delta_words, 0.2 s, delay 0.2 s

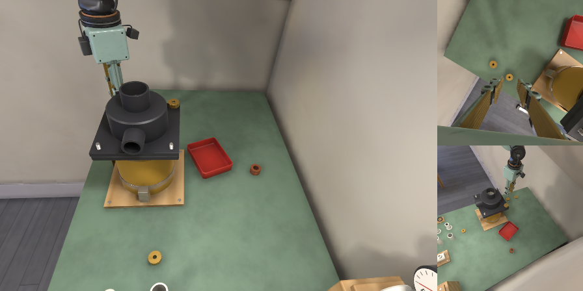R -262 472 633, 0 100 -2, 51 -1 -86, 44. Camera 581, 7 70 71, 100 -9 0

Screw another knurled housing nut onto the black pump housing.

R left 1 down 51 tipaway 1 ccw 16
